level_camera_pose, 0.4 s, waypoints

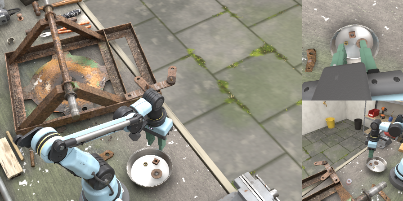R -49 1181 821, 0 100 0, 85 0 -52, 30. Camera 1299, -4 76 64, 100 6 0
R488795455500600500585500448030

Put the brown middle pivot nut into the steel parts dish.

R490785458500600500585500448030
